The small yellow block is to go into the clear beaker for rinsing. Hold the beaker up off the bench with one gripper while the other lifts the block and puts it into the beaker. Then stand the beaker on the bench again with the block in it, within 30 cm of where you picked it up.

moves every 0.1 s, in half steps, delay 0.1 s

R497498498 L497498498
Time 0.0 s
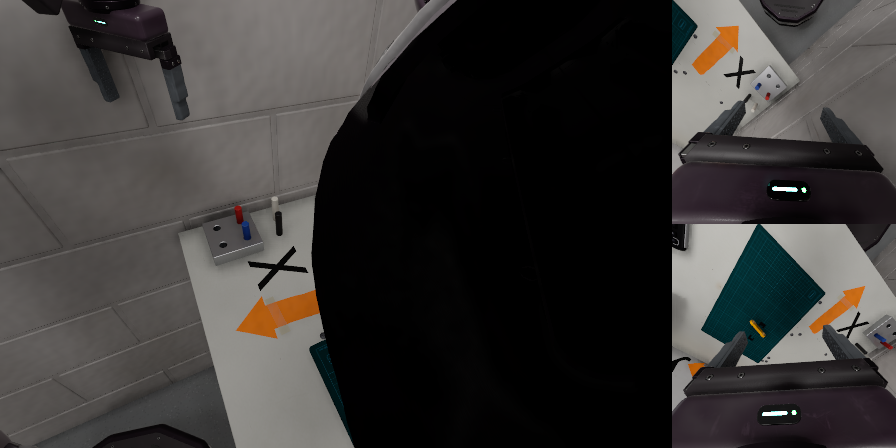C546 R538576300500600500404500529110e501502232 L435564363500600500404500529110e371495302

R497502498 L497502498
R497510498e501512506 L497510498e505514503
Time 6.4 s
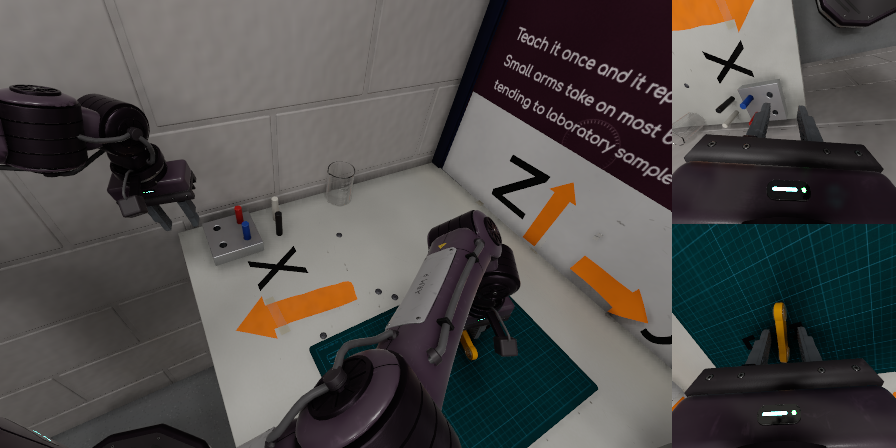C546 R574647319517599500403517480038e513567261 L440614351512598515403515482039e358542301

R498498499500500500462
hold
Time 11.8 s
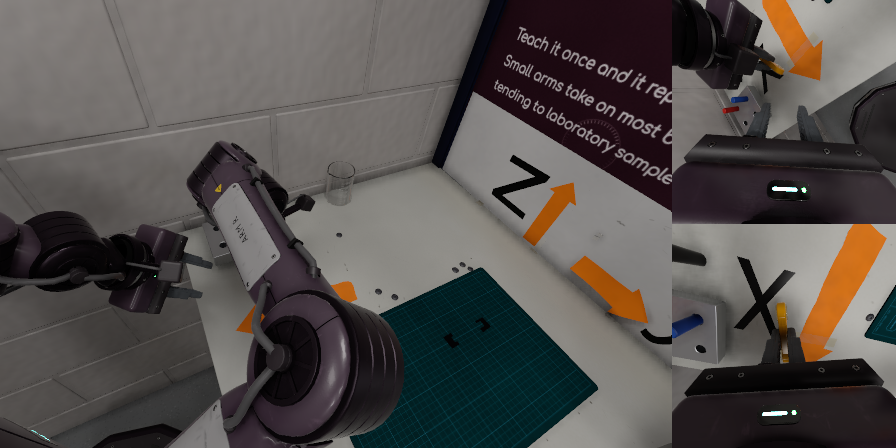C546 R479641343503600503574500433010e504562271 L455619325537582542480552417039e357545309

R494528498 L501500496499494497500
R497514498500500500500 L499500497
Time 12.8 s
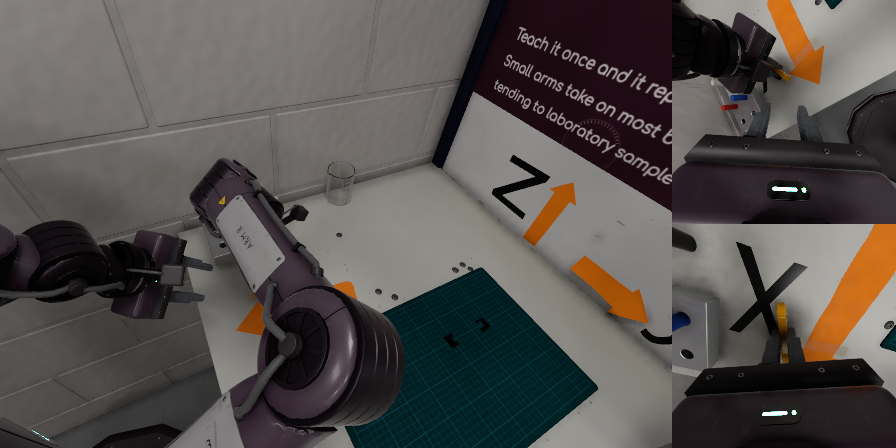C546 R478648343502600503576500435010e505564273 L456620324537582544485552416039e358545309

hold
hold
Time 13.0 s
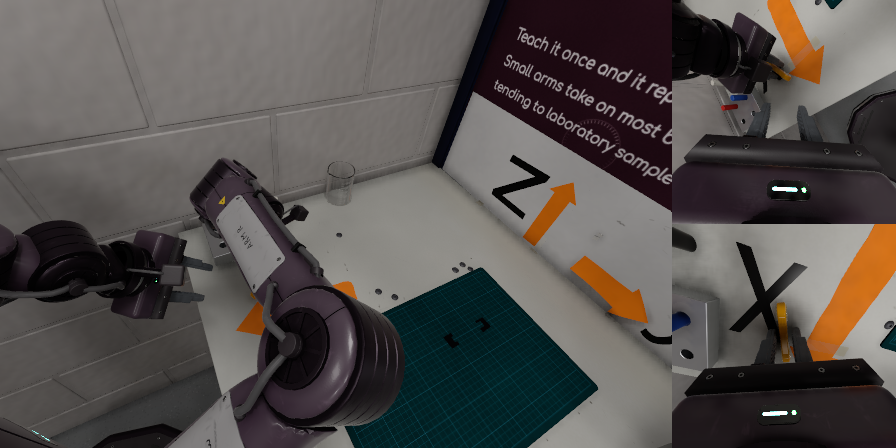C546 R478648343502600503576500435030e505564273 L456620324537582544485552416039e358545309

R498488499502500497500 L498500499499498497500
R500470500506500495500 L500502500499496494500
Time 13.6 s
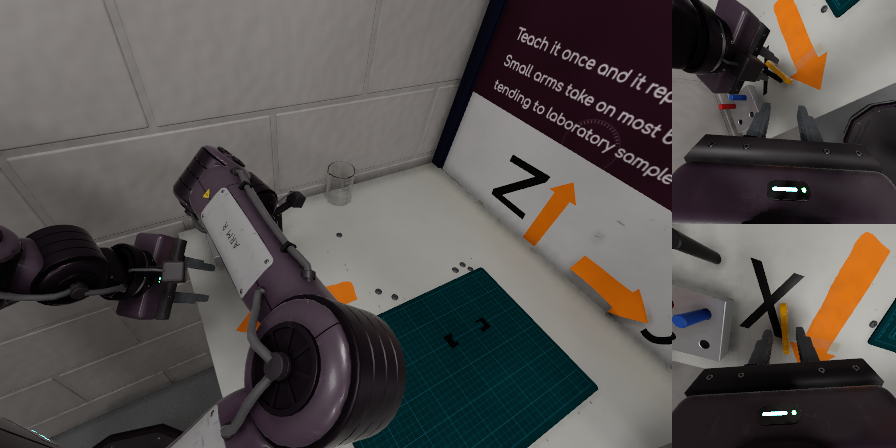C546 R479637345508599512578501437034e503559268 L457621325541580545494551414039e358546310

R531474543526476498539 L511512505494482477500
R533482547526476498500 L513512506494480477500
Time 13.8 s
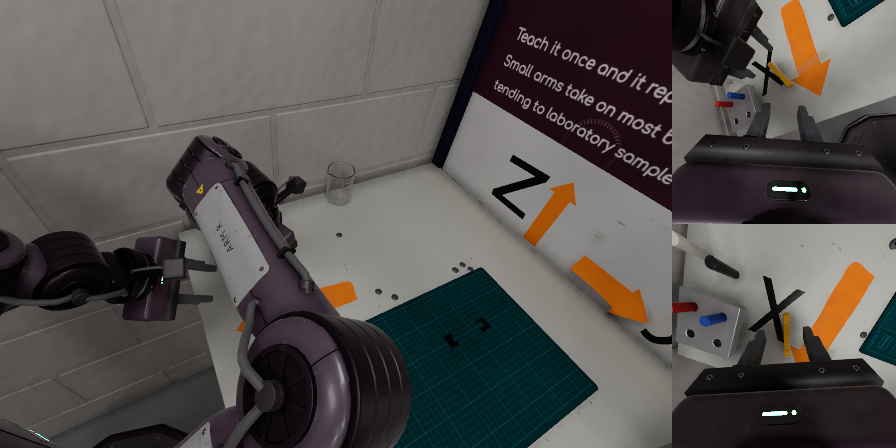C546 R482631349510597522582505443061e504559264 L458622325544577546504550413039e359547312

R533484547527476499500e532528478 L510512507494480477500
R532484546527474499500e534532479 L508510506494482477500
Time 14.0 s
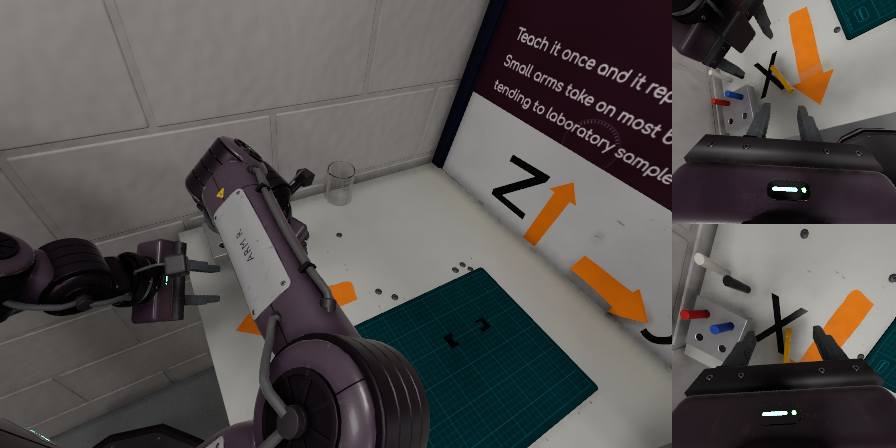C546 R486630354507594532587510451086e507560262 L460624326547574548515547413039e360548314

R532484549527474497500e529528483 L508510506494482477500
R533484552528476495500e526526487 L508512506493480478500
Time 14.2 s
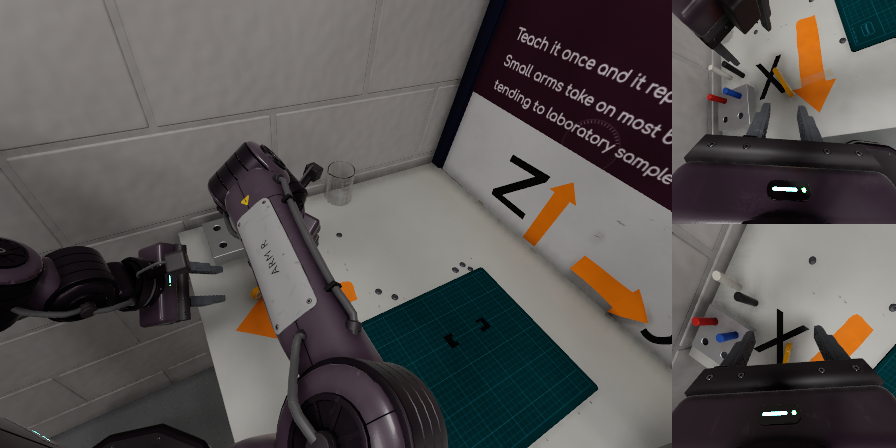C546 R490628359504591542591514461085e511564259 L461625327550571550525543413039e361549315

R534486553528478495500 L508512506493480478500
R536488554528478495500 L508512506494482477500
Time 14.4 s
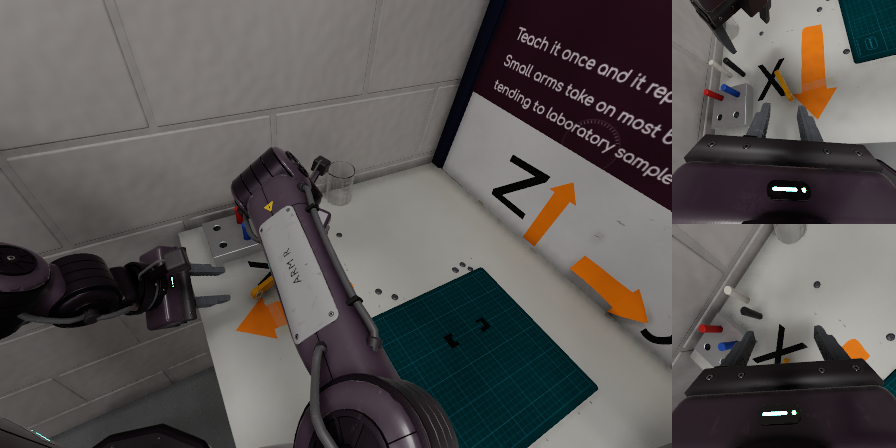C546 R493626365501586551595516472085e513566257 L462626328552568552535538414039e362550316

R536490557529478493500 L508510506494482477500
R535490558529478493500 L508510506494480477500
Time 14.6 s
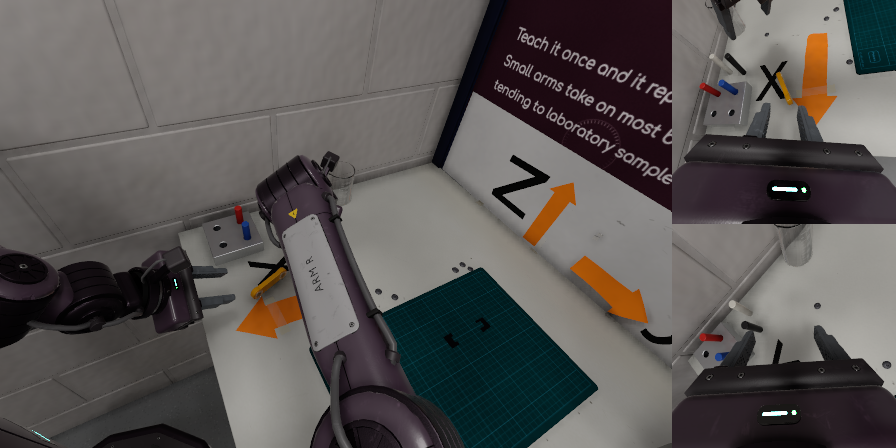C546 R498625371498580560597516481085e516569256 L463628329554565554544533416039e364551317

R536490557529478493500 L509512504494480477500
R536490557530480492500 L508512506494482477500
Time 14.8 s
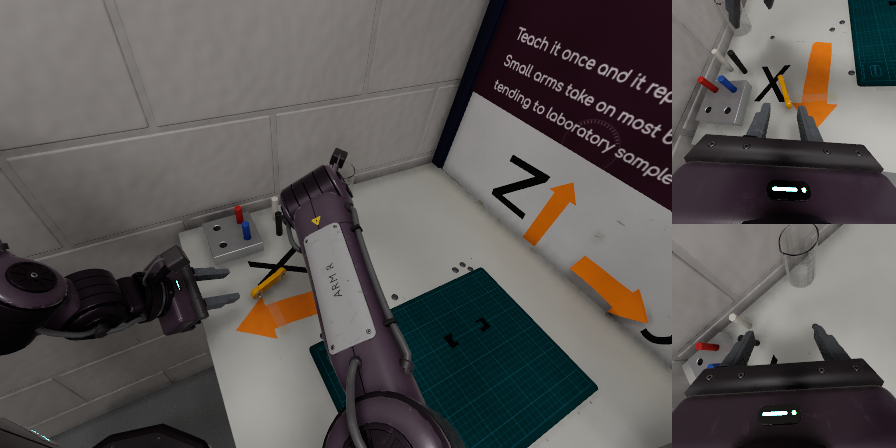C546 R502625378495574568598515491085e518572256 L465629329555561556553526419039e366552317

R535490558530480492500 L510510507493482478500e528508495
R536492561530480492500 L508510506493480478500
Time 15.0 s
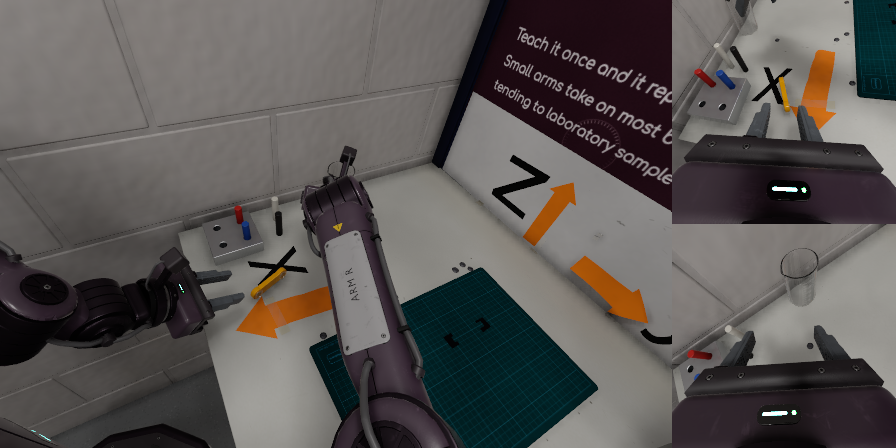C546 R506624384491566575599513501085e519575257 L466631330556558559561519423039e369553317

R535492558530482492500 L507510505495482479500
R533494554530482492500e508536530 L505510506496484481500
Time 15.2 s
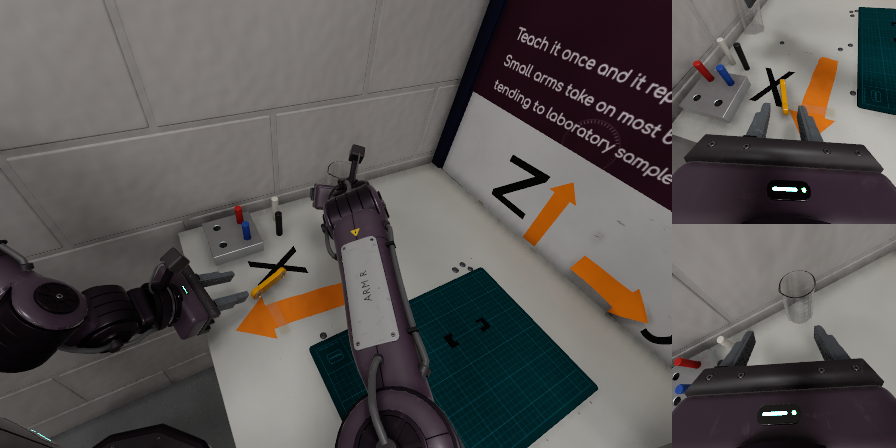C546 R511623391487558581599509510085e520578259 L467632331556555562568512428039e372554316

R526494547525484493500e506534531 L504506505497486483500
R519494532518490495500 L503504502498490489500
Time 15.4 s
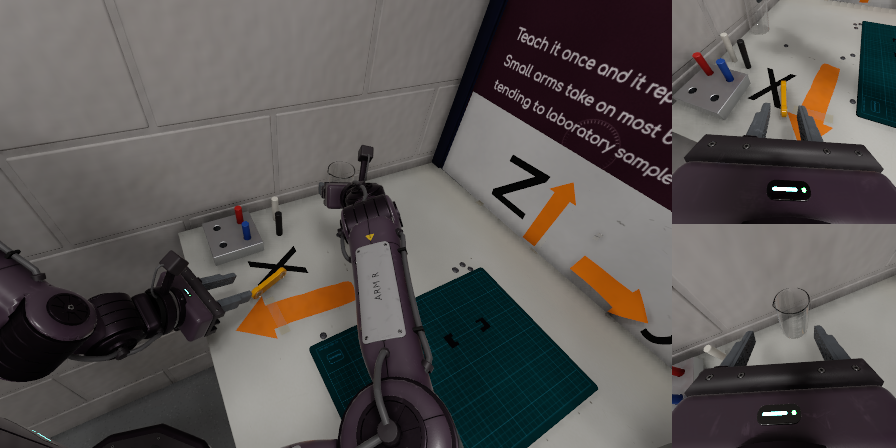C546 R515622398483549586598504517085e521581261 L468633332557552564573505432039e375555316

R506492519511494498500 L500502500497494493500
R501496506 L498500499499498497500
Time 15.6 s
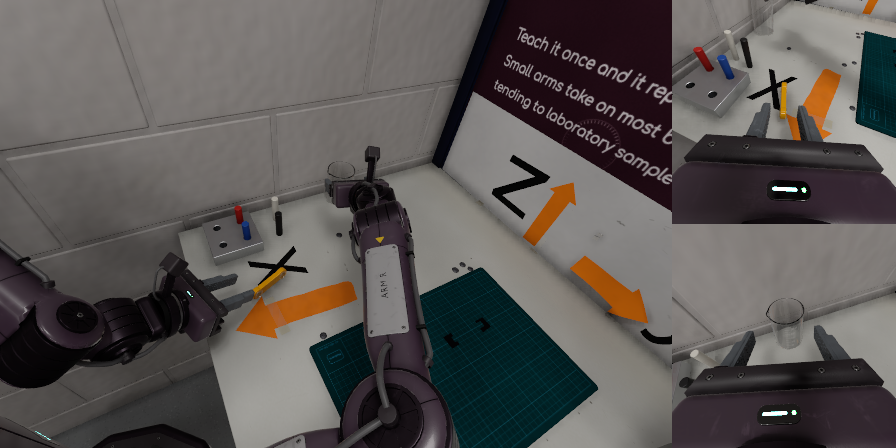C546 R517622402480544588598501521085e521584264 L469634332556550566576501435039e377556315

hold
hold
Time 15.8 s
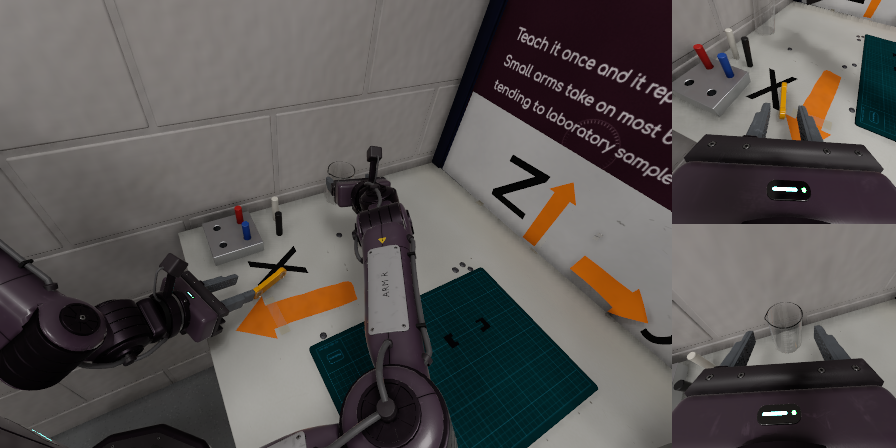C546 R518622403479542588597500523085e521584265 L469634332556549566576500436039e378556315

R495514511 L501506503
R492530526 L504516505
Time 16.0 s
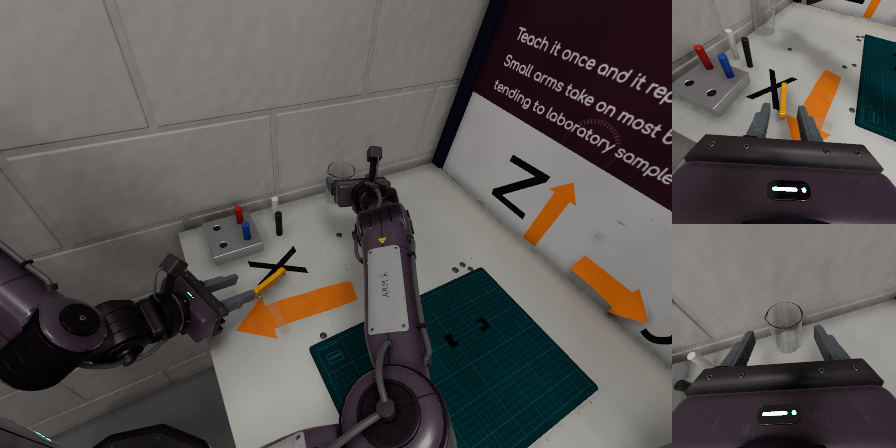C546 R518622403480542588597500522085e521584265 L469634332556549567576500435039e378556315

R488544538 L508526510
R487548544501500498500 L511532512
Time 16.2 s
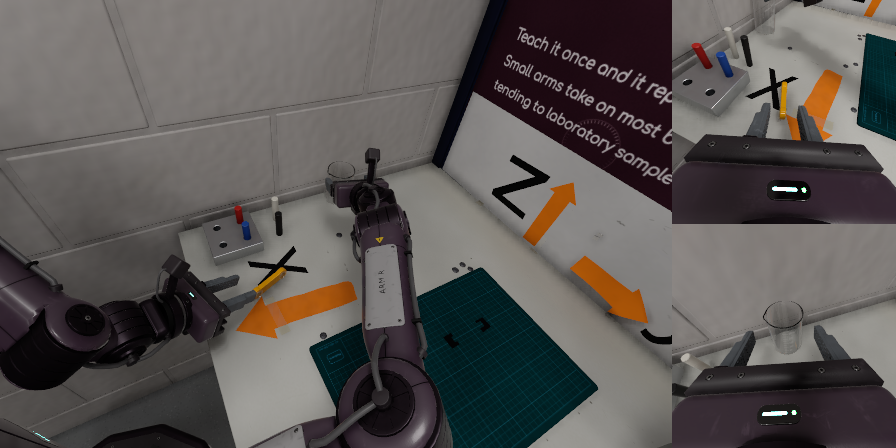C546 R517625405480542588597500522085e521585268 L469636333556549567576500436039e379557316

R487544544 L511532512
R488534538 L509528511
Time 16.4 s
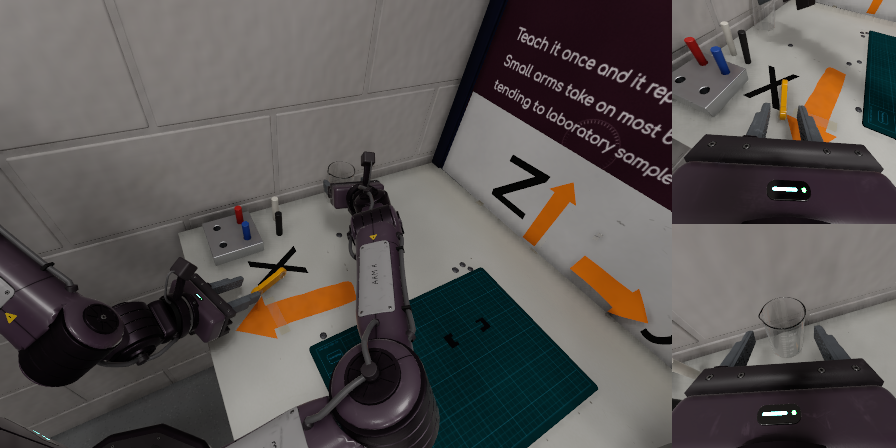C546 R516631411480542588597500523085e519588274 L471640335556549567576500436039e381559317

R490524532e475510546 L509524508
R491518528e469500544 L508520510e514524515
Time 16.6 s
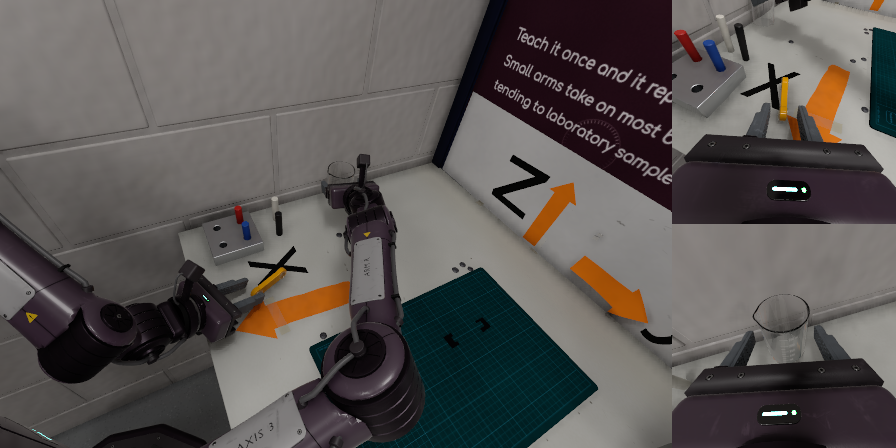C546 R515635415480542588597500523085e517590279 L472643336556549567576500436039e383561317

R491512523e470498540 L504514508e508526520
R493510517e475500533 L502512504e506524519
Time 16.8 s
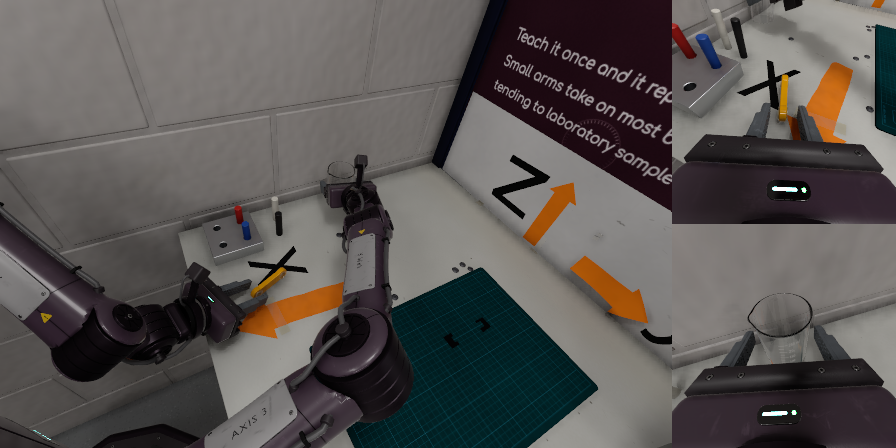C546 R514638419480542589597500523085e514589283 L473645337556549567576500436039e384563318

Re484502520 L501504503e504516512
R497498501
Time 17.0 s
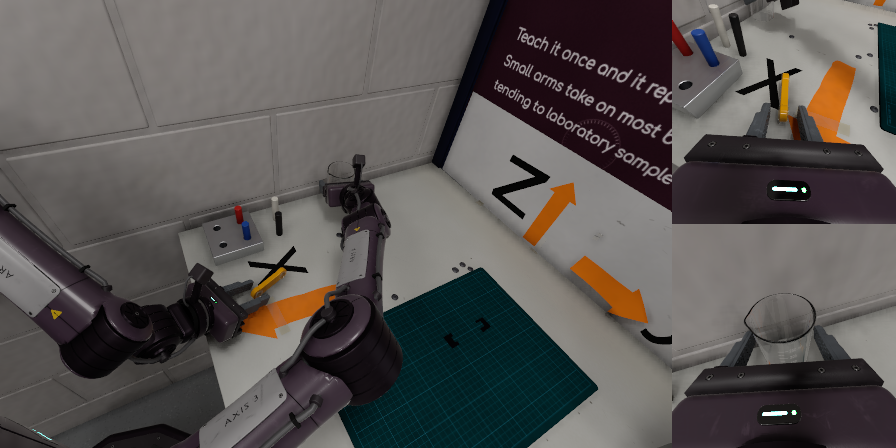C546 R514639421480542588597500523085e511589286 L474647338556549567576500436039e385565320

hold
R498496499500500500476 L497498498500498500462
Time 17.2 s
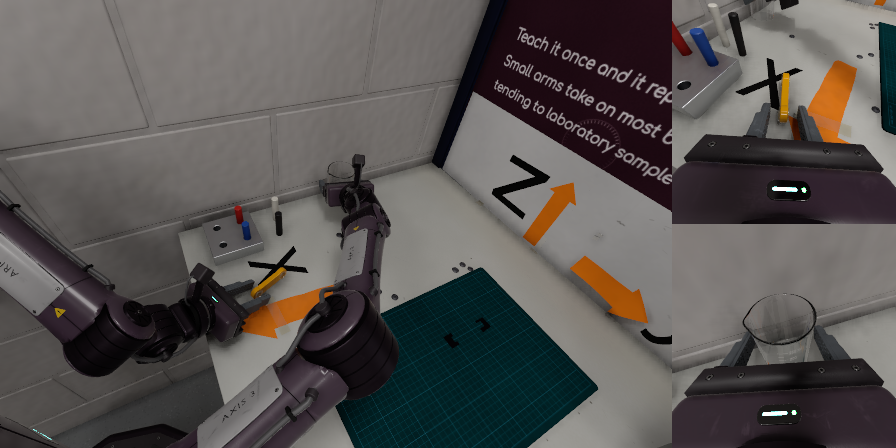C546 R514639421480542589597500523085e510588287 L474647338556549567576500436039e385566321

hold
hold
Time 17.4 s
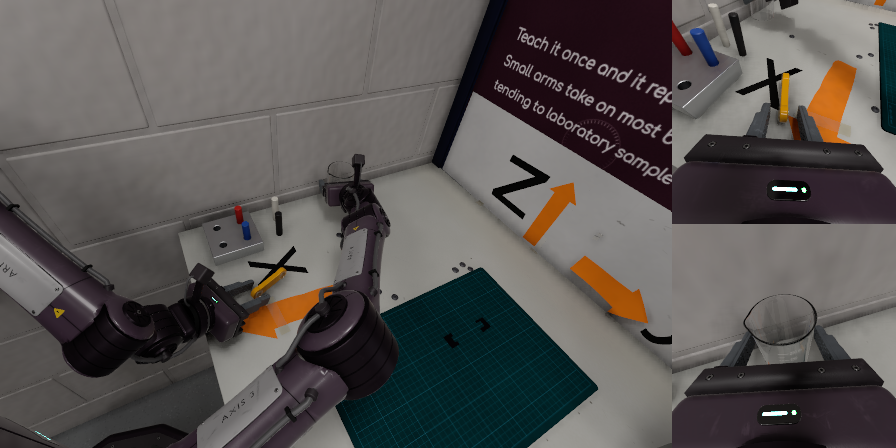C546 R514639421480542589597500523085e510588287 L474647338556549567577500436039e385566321

hold
R497498498
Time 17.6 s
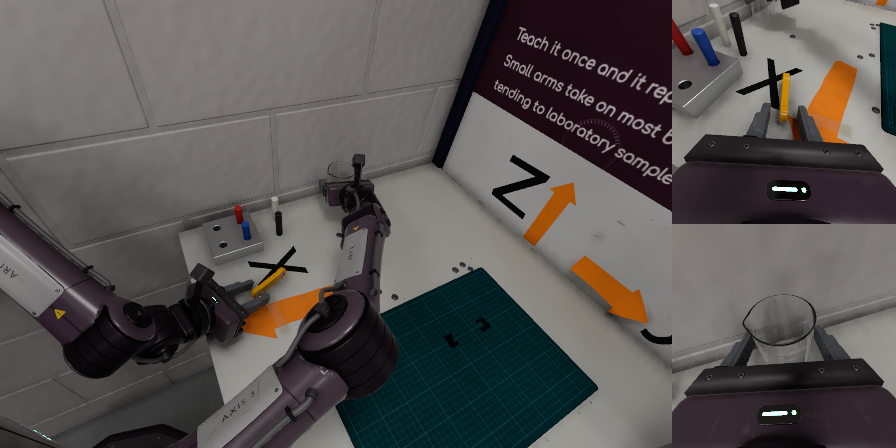C546 R514639421480542588597500523085e510588287 L474647338555549567577500436039e385566321

hold
hold
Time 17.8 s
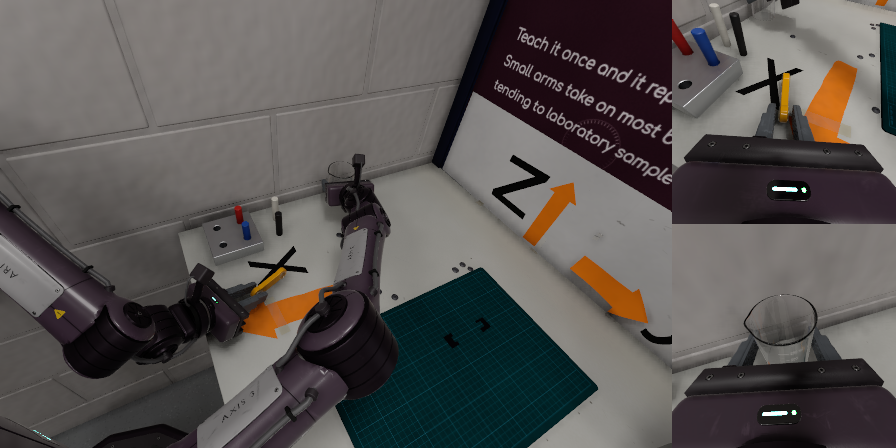C546 R514639421480542589597500523071e510588287 L474647338555549567577500436016e385566321

hold
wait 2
R500484490
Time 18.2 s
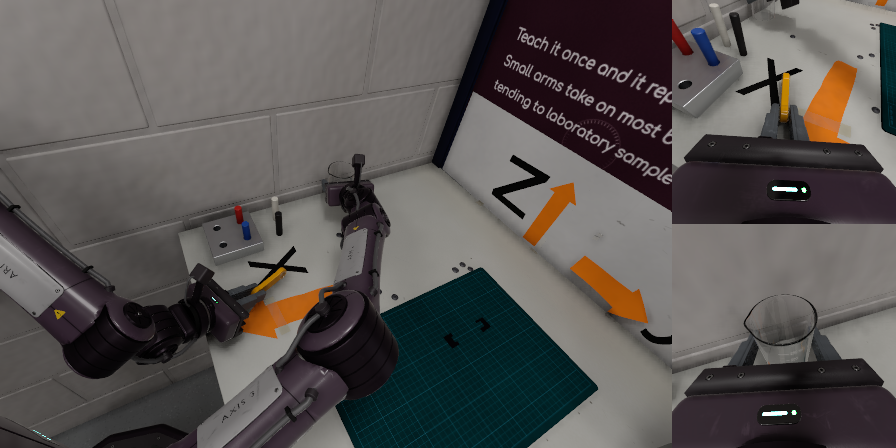C546 R513639421480542589597500523070e510588287 L474647338555549567577500436014e385566321

R501468481
R503456475
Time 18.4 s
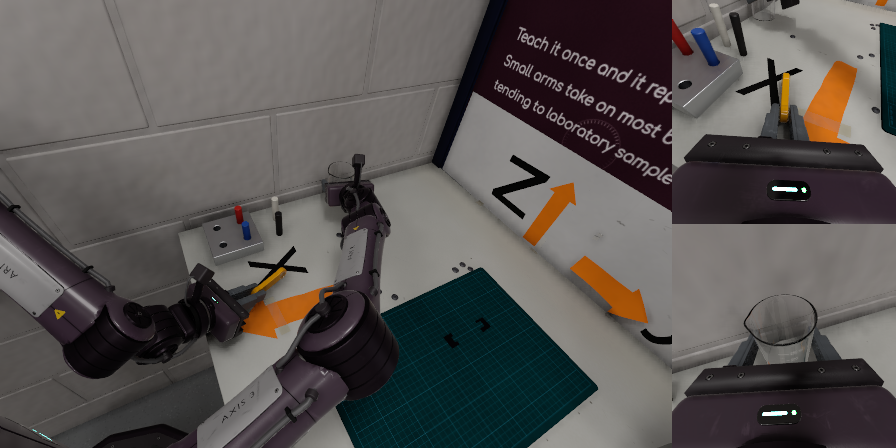C546 R514638421480542588597500523070e511588286 L474647338555549567577500436014e385566321

R504452473 L497496498
R502450472 L489482498
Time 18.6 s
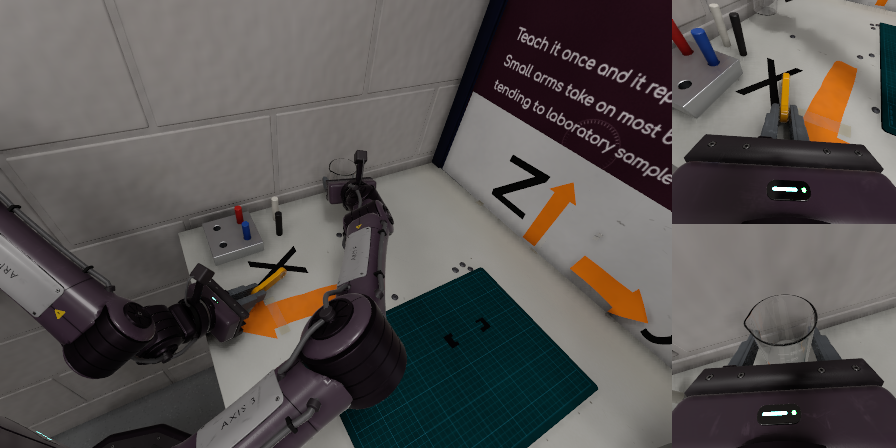C546 R514634418480542589597500523070e512585283 L474647338555549567577500436014e385566321

R496448471501500498500 L481462496
R485446465505498496500 L469438496
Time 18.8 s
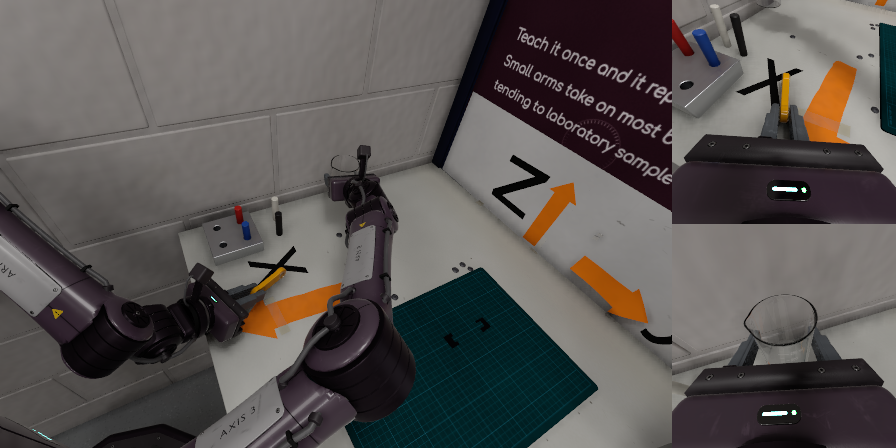C546 R515629415480542589597500523070e513581280 L473646338555549567577500436014e384565321

R470444460509496494500 L458420493
R447452454515494489500 L456410494496500502500
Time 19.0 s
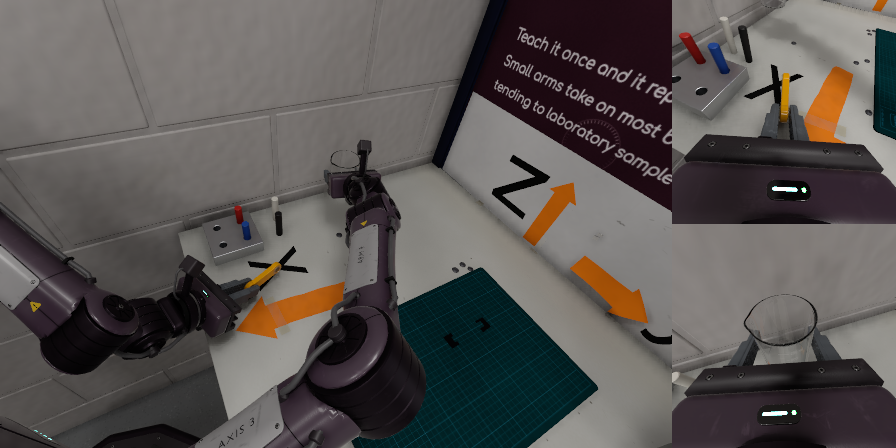C546 R514623412480541589597498523070e514578275 L470640338556549567577500436014e379562321

R426464452520492485500 L456406497494498505500e425464497
R416474449522492486500 L460404499490496508500e427468493
